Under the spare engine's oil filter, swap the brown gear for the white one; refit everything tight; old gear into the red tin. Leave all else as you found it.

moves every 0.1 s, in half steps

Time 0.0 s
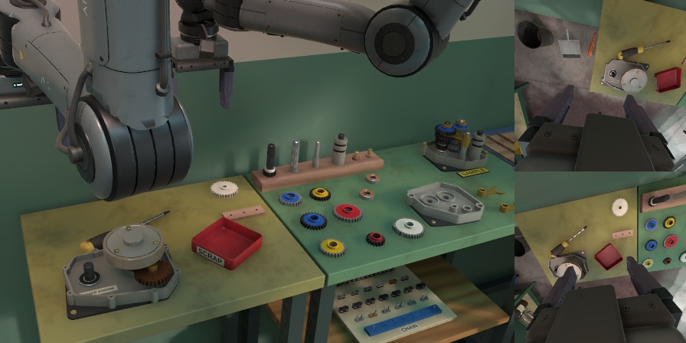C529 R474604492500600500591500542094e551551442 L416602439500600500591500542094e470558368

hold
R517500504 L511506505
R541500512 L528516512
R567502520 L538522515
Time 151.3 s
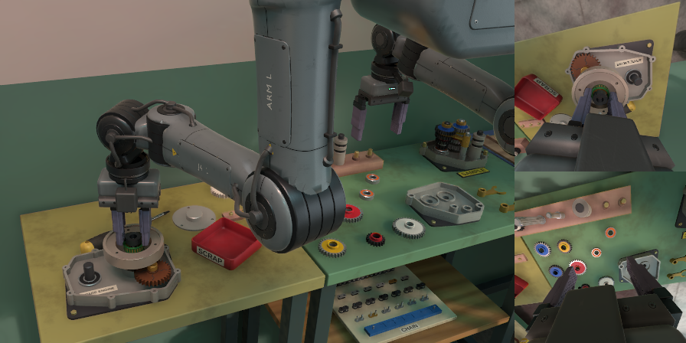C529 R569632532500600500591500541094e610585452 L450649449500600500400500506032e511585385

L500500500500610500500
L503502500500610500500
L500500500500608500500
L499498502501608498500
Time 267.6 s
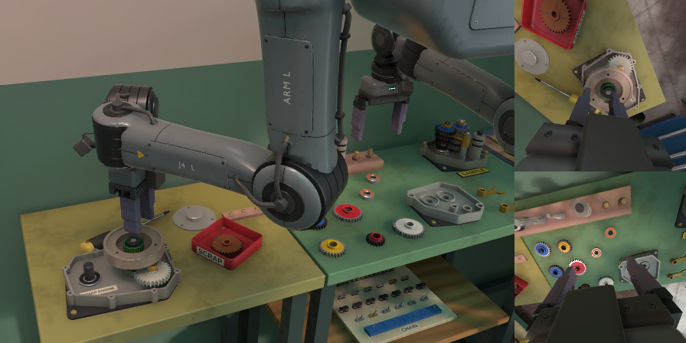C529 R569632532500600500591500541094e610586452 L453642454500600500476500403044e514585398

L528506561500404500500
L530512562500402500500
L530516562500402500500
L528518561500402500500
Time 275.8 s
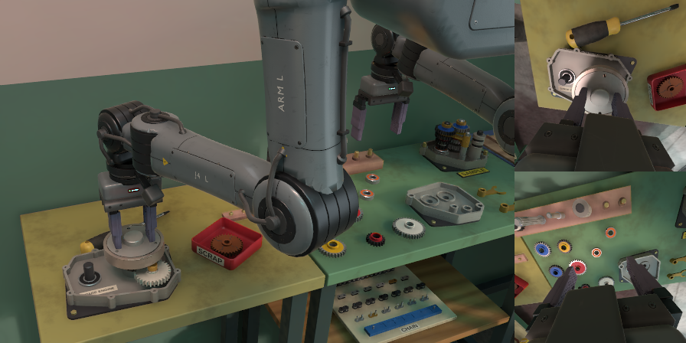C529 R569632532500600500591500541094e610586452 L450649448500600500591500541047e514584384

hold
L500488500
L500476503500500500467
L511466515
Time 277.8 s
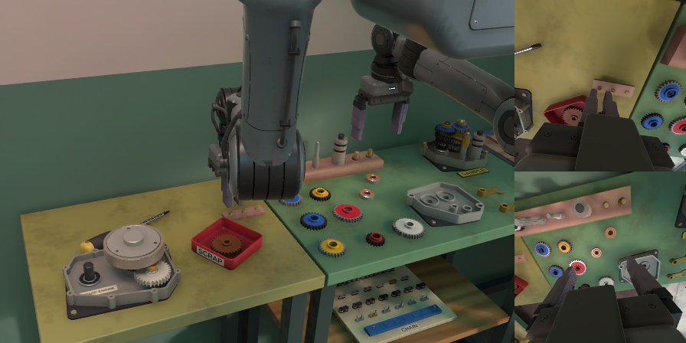C529 R569632532500600500591500541094e610586452 L492658497500600500591500542014e503585409

L498500499
hold
hold
hold
L499516502
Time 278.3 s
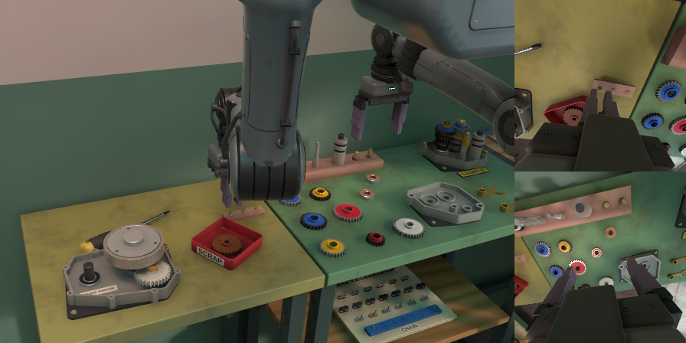C529 R569632532500600500591500541094e610586452 L492659497500600500591500542014e503585409

L500530503
L502530501
L502524501
L500516500
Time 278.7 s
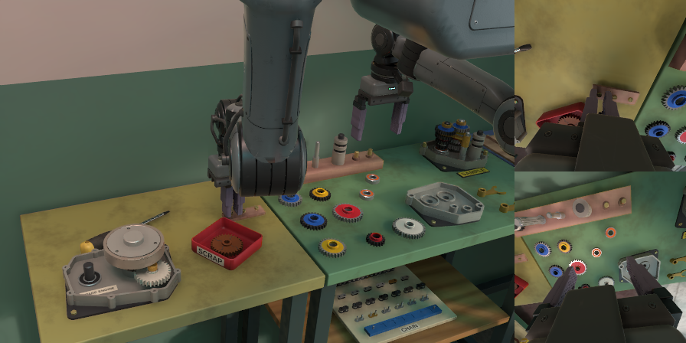C529 R569632532500600500591500541094e610586452 L492665497500600500591500542014e504584411

L500508503
hold
L500500500
L500500500500500500496
hold
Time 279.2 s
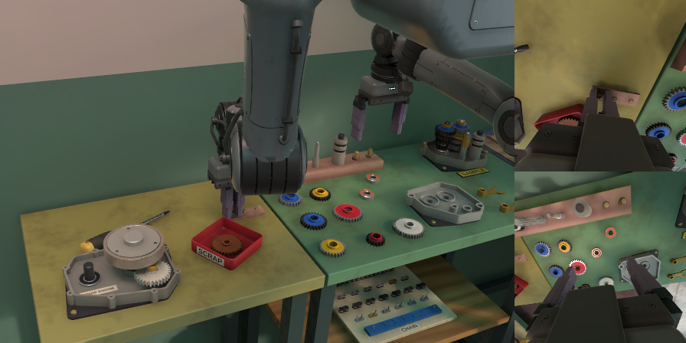C529 R569632532500600500591500541094e610586452 L492666497500600500591500542014e504584412

hold
hold
hold
L500500500500500500497
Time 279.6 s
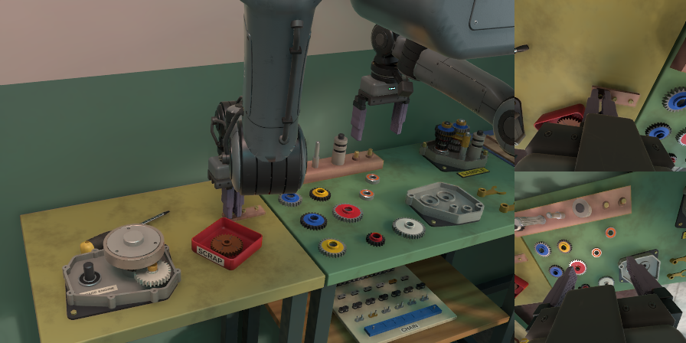C529 R569632532500600500591500541094e610586452 L492666497500600500591500542009e504584412

hold
hold
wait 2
L500486500
L500472500
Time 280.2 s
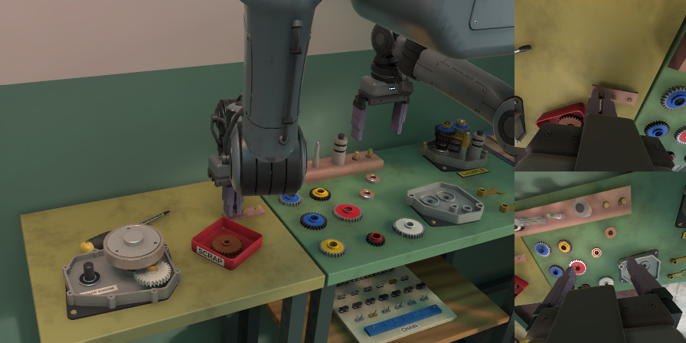C529 R569632532500600500591500541094e610586452 L492664497500600500591500542008e504584411

L498468499
L498468496500498500500
L490458486500492500500
L478448472500484500500
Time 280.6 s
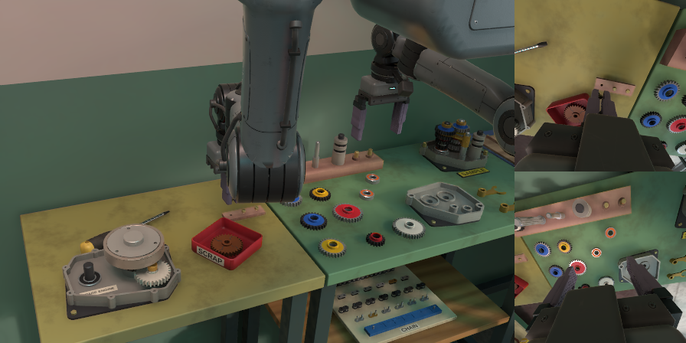C529 R569632532500600500591500541094e609586452 L490655495500600500589500546008e503585408

L459450454500470500500
L447460436500460500500
L441470427498456499500
L440474426498454499500
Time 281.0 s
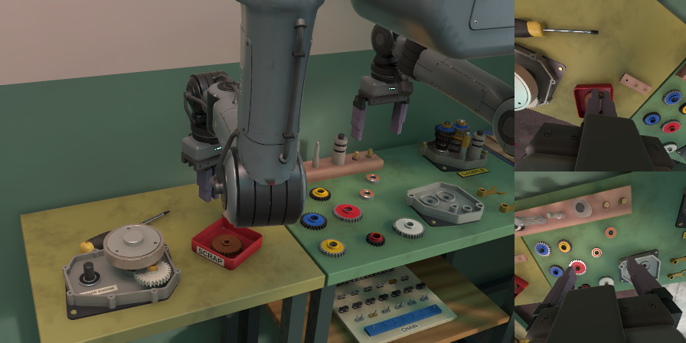C529 R569632532500600500591500541094e609586452 L479646481500600500571500570008e502586396

L438476428500454500500
L437478426500454500500
L438480425499452502500
L437482426499452502500
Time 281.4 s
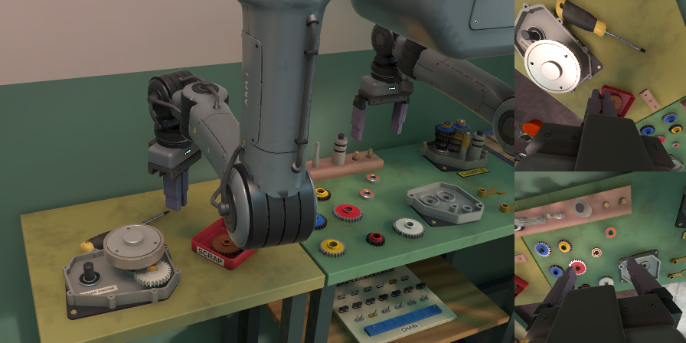C529 R569632532500600500591500541094e609586452 L465641465500600501542500591008e504585386

L437484426500454500500
L440484426498454499500
L441486427497454500500
L441488431499456502500
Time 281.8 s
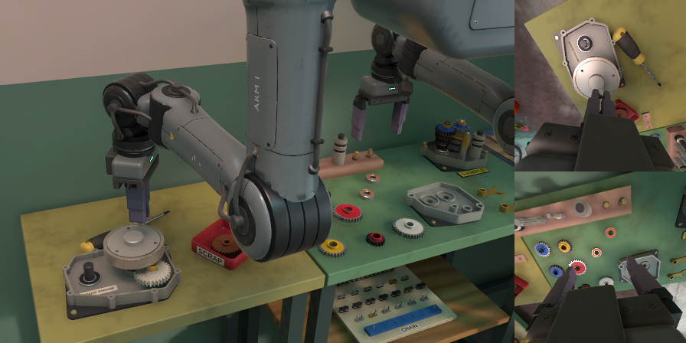C529 R569632532500600500591500541094e609586452 L451638449500600500508500600008e507584380

L449494440500464500500
L463500455500472500500
L480504476499484502500
L493504493
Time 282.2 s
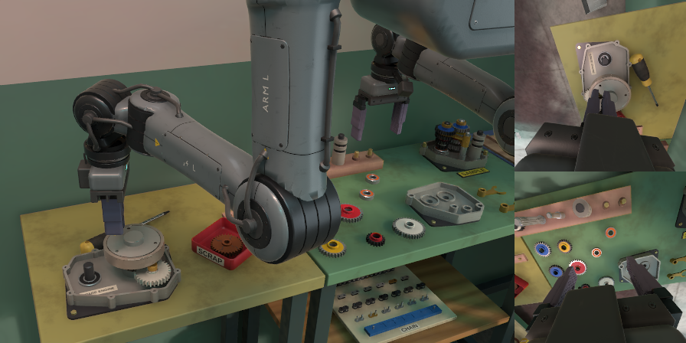C529 R569632532500600500591500541094e610586452 L445638441500600500490500599008e509584380

hold
L500502500
hold
hold
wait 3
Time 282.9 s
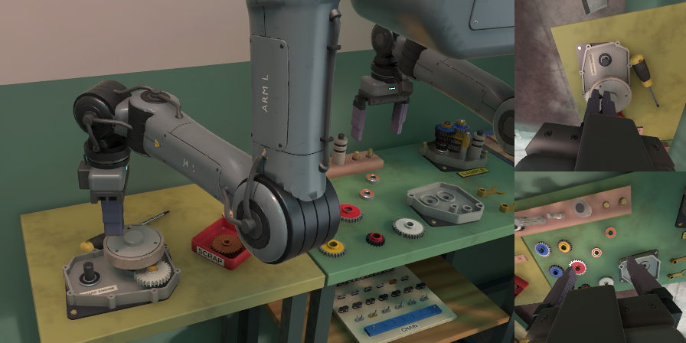C529 R569632532500600500591500541094e610586452 L445638441500600500490500600008e509584380

L500518503500454500500
L500534503501406498500
L500534503500390500500
L502526501500392500500
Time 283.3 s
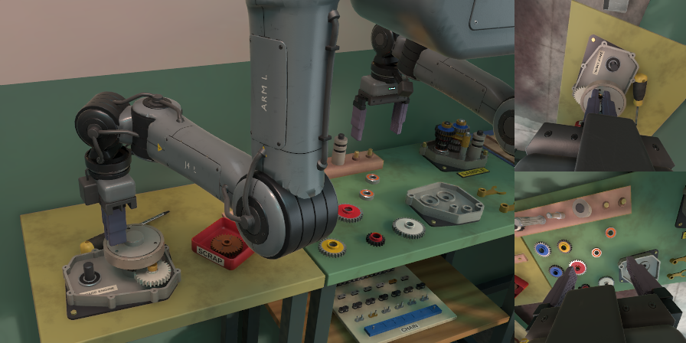C529 R569632532500600500591500541094e610586452 L445643441500600500448500585008e508585383

L498516499500392500500
L500510500500390500500
L500508500500390500500
L500508500500398500500e495502514
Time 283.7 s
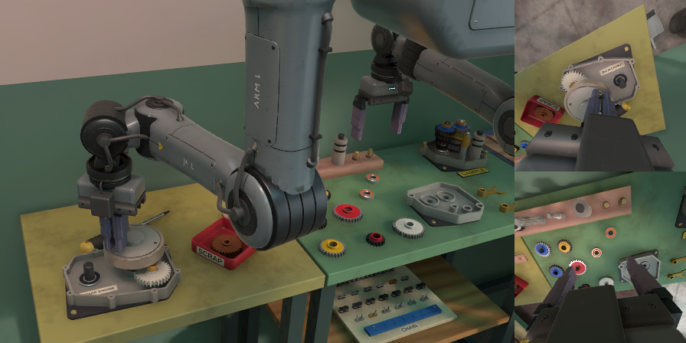C529 R569632532500600500591500541094e610586452 L445647441500600501400500508008e506585388

L500506500500438500500e501500506
hold
L501504498498498499500
hold
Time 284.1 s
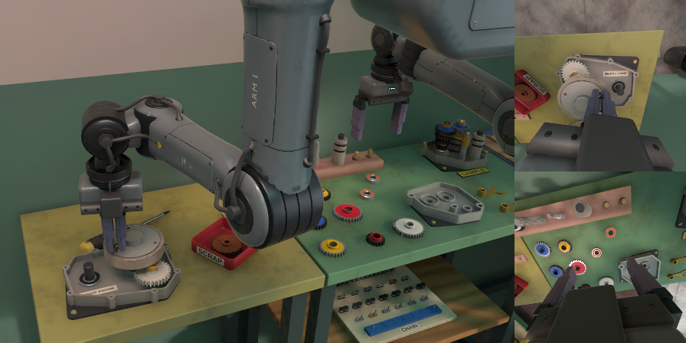C529 R569632532500600500591500541094e610586452 L445647441500600501402500479008e505586388

L501504498500502500500
L503504500
hold
hold
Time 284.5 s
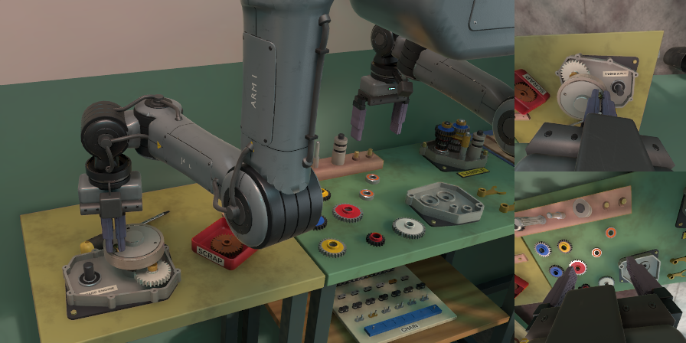C529 R569632532500600500591500541094e609586452 L444647441500600500402500479008e505586388

L503500500
L503496500
hold
hold
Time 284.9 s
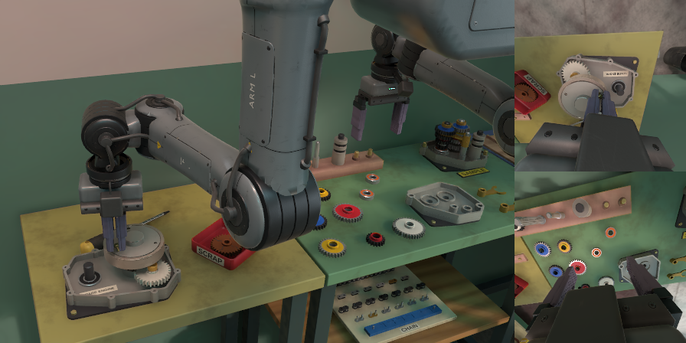C529 R569632532500600500591500541094e609586452 L445646441500600500402500479008e504586387

L500504500
L500508500
hold
hold
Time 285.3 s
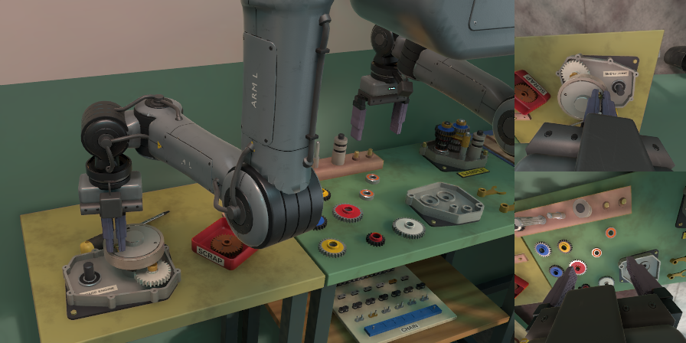C529 R569632532500600500591500541094e609586452 L445647441500600500402500480008e505586388

hold
L501500498
L501496498
L500496500
L499498502
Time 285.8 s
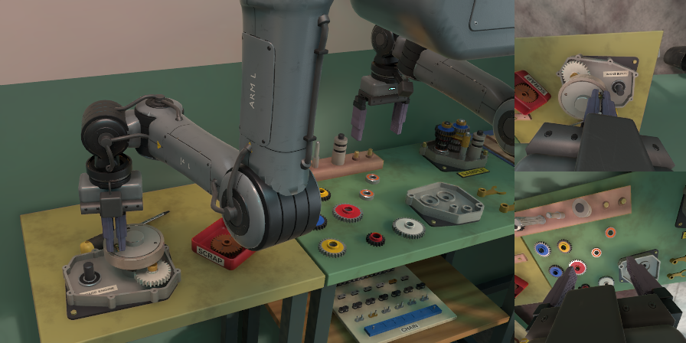C529 R569632532500600500591500541094e610586452 L445646441500600500402500480008e504586387

L499504502
L500508500
hold
L500504500
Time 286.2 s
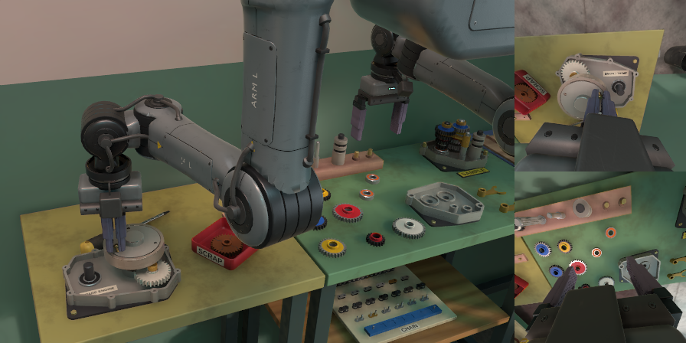C529 R569632532500600500591500541094e609586452 L444647441500600500402500480008e505586388

hold
hold
L501504498500456500500e505500506
L501506498500410500500e507500507
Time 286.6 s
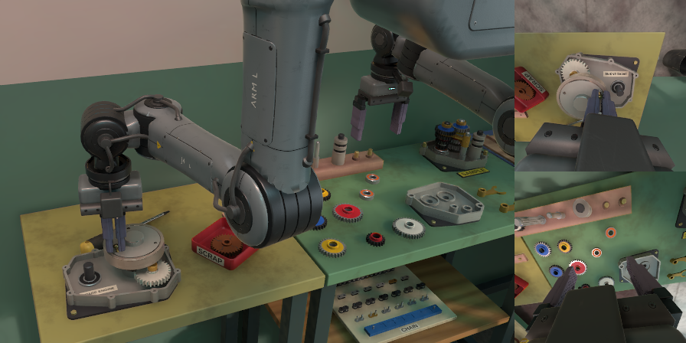C529 R569632532500600500591500541094e609586452 L444647441500600500405500468008e505586389

L503506500500392500500e507500507
L503506500500390500500e505500503
L503506500498390499500e502500504
L504504501498392499500
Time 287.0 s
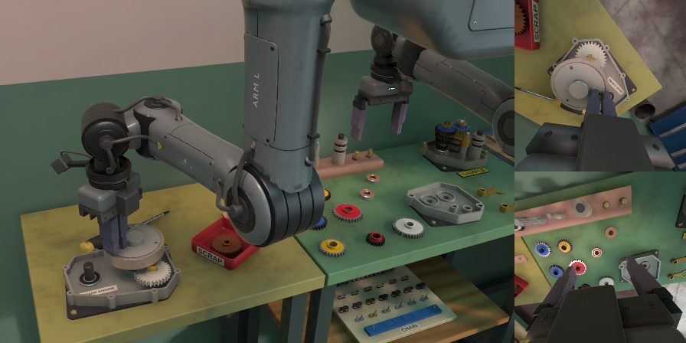C529 R569632532500600500591500541094e609586452 L444647441499600500450500414008e506586389

L503504500500410500500e500500514
L500506503501434498500
L503506502501464498500
L503504502500488500500
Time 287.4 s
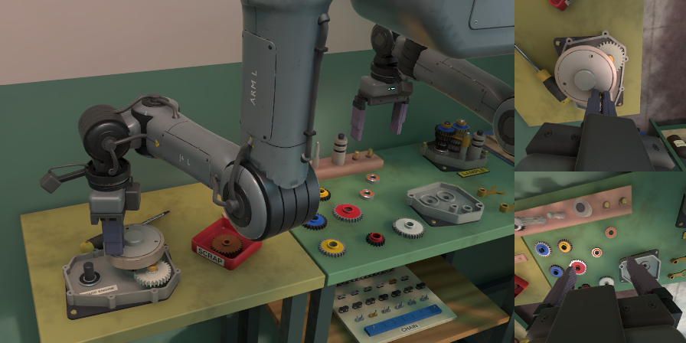C529 R569632532500600500591500541094e610585452 L444648441500600500509500400008e505586392

hold
hold
L505504503501546498500
L505504503500590500500
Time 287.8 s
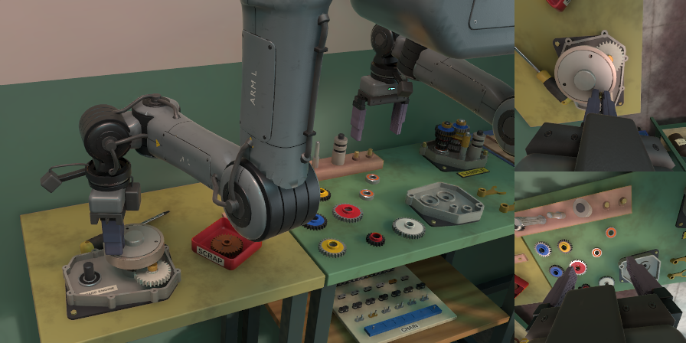C529 R569632532500600500591500541094e610585452 L444648441500600500497500400008e505586391

L504504501500606500500
L503504500500608500500
L504504498500608500500
L502504497500608500500
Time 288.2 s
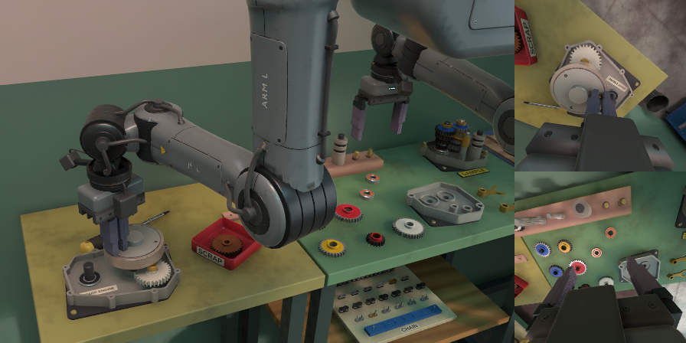C529 R569632532500600500591500541094e610585452 L444648441499600500427500432008e509585388

L502502497500608500500
L501502496500608500500
L498502496500608500500
L501502498500608500500
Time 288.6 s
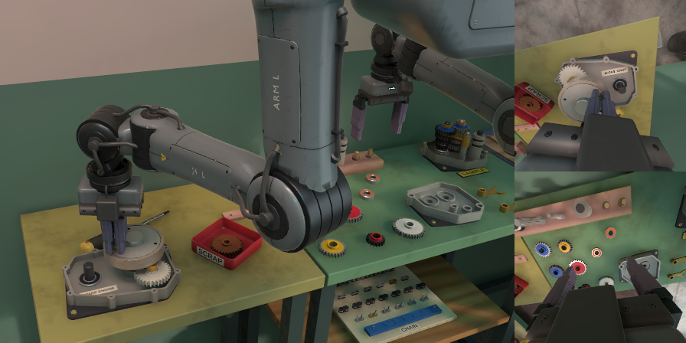C529 R569632532500600500591500541094e610585452 L444648441500600501400500506008e513585386

L500502497500608500500
L498502496499608502500
L497502498499606502500
L497502498500606500500
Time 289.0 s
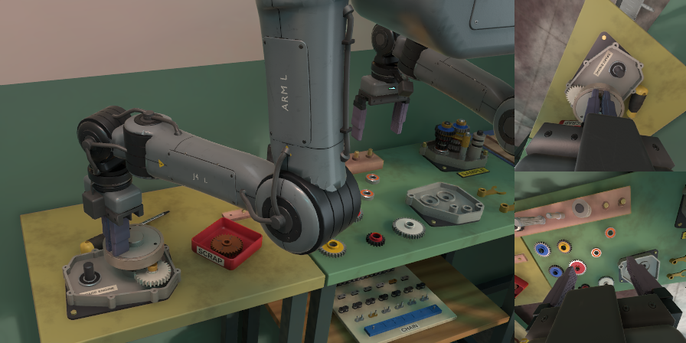C529 R569632532500600500591500541094e610585452 L445649441500600500435500576008e515584385

L497500498500608500500
L497500498499608502500
L497500498499606502500
L498500499500606500500
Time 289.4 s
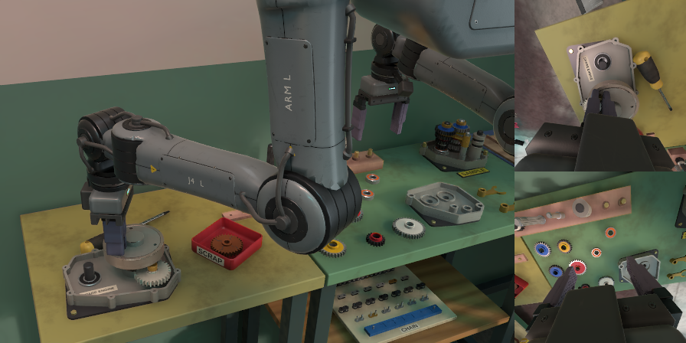C529 R569632532500600500591500541094e610585452 L445649441500600500510500600008e516584386

L498500499500606500500
L498500499500606500500
L499500502500606500500e487504515
L500500503500604500500
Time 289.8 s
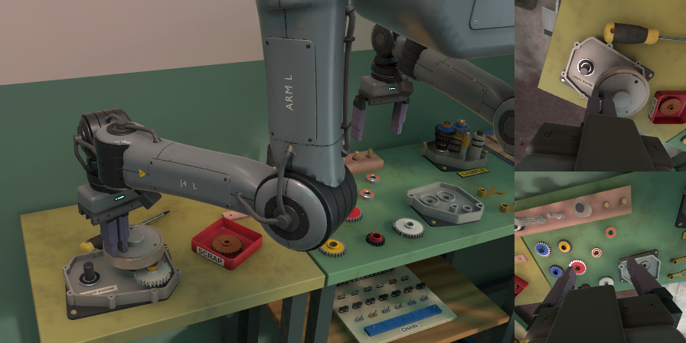C529 R569632532500600500591500541094e610585452 L444649441500600500579500561008e514585388

L499500502500604500500
L500500503500606500500
L500500503500606500500
L501502498500604500500
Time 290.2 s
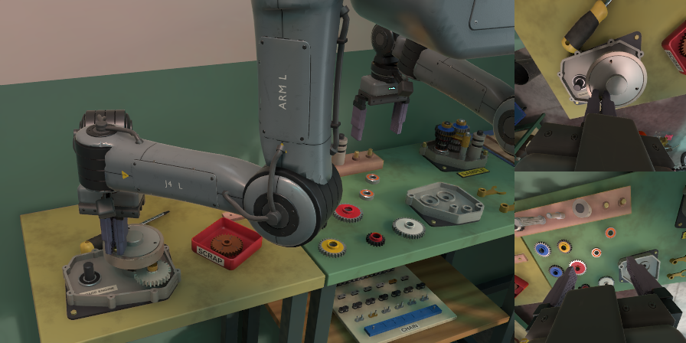C529 R569632532500600500591500541094e610586452 L444649441500600500599500486008e511585390

L501500498500604500500
L501500498500604500500e486502512
L498502499500604500500e494500505
L498500499500604500500e499500502
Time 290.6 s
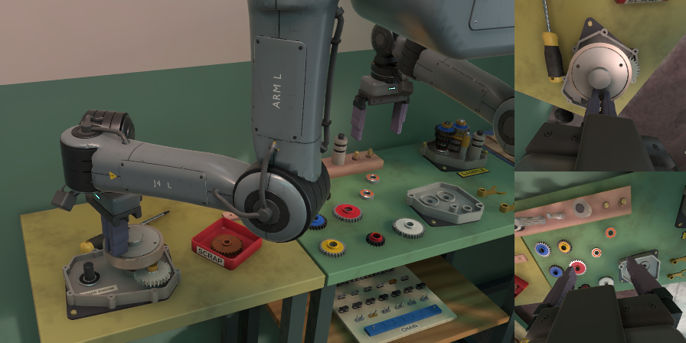C529 R569632532500600500591500541094e610586452 L445649441500600501559501419008e508586393

L500500500499606502500e501500498
L500498500499606502500e500500500
L500498500500606500500e503500502
L500496500500606500500e502498504
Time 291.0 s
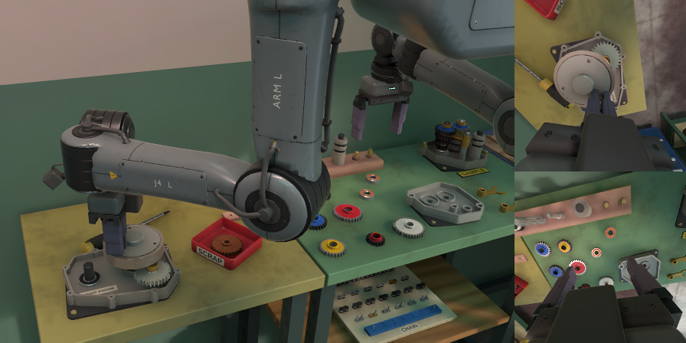C529 R569632532500600500591500541094e610586452 L445649441500600500483500402008e508586393

L500496500500604500500e504500505
L500496500500598500500e507500505
L500496500500562500500
hold
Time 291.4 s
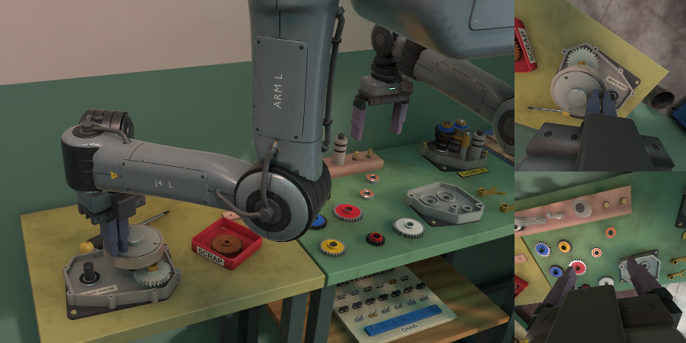C529 R569632532500600500591500541094e610586452 L444648441500600500426500433008e509586393

hold
hold
L500496503500500500506
hold
hold
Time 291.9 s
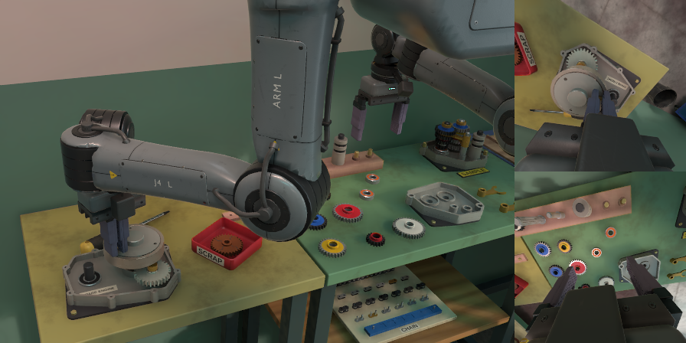C529 R569632532500600500591500541094e610586452 L444648441500600499425500434008e508586393

hold
hold
hold
hold
hold
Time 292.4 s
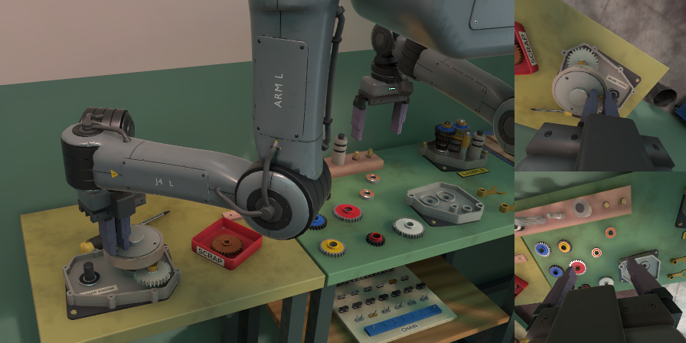C529 R569632532500600500591500541094e610586452 L444648441500600500425500434014e509586394

hold
L500490500
L503482502500494500500
L523482526502466501500
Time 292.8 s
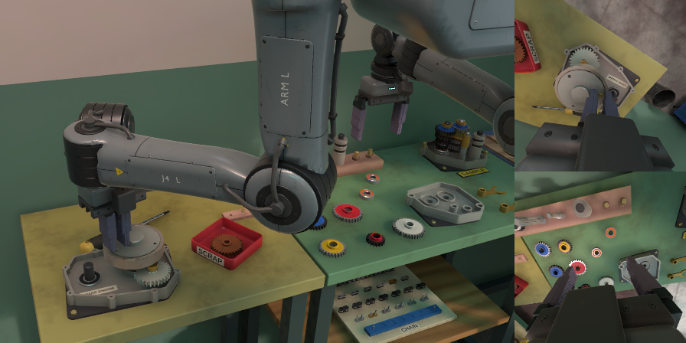C529 R569632532500600500591500541094e610586452 L445645442500600500429500430014e511585397

L543486547500434500500
L558494563500412500500
L564502572500402500500
L569510573500398500500
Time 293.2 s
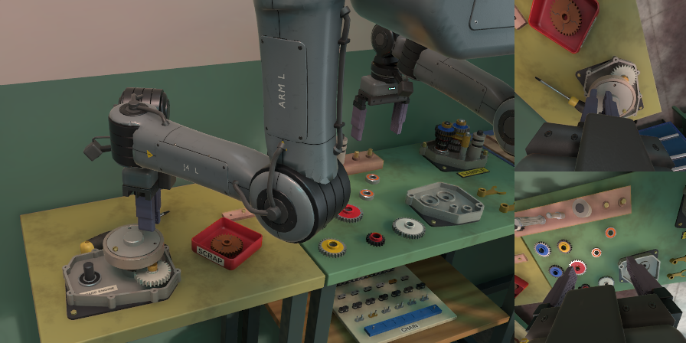C529 R569632532500600500591500541094e610586452 L456644454500600500479500402014e513585392

L568512574501396498500
L568514574501394498500
L568516577502396501500
L568516574502396501500
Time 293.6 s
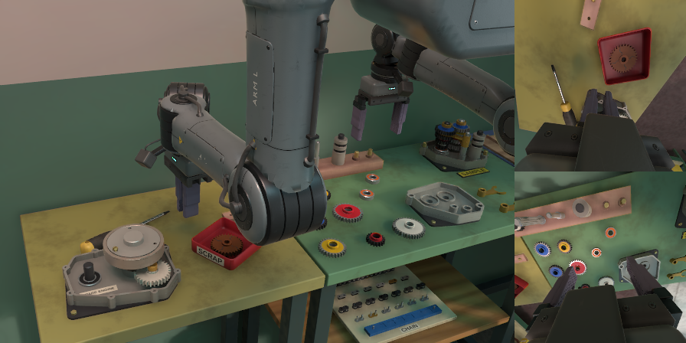C529 R569632532500600500591500541094e610586452 L473648473500600500562500422014e506586389

L568516574500394500500
L569518575501394498500
L566520576501396498500
L566522573500398500500
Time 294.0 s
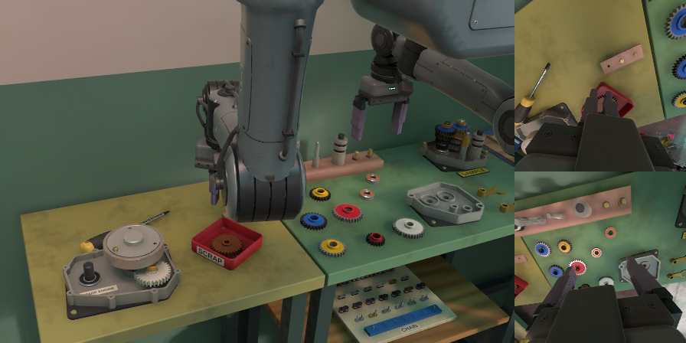C529 R569632532500600500591500541094e610586452 L486652487500600500598500481014e502586399

L564522569502404501500
L550526554502422501500
L534528536500446500500
L516518519501472498500
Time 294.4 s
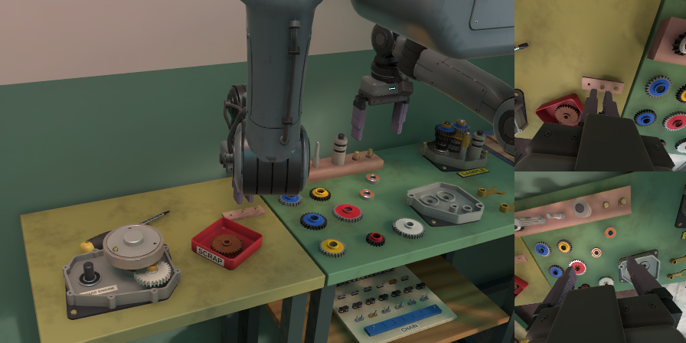C529 R569632532500600500591500541094e610586452 L498658500500600500591500541014e505584412

L505508506
hold
hold
hold
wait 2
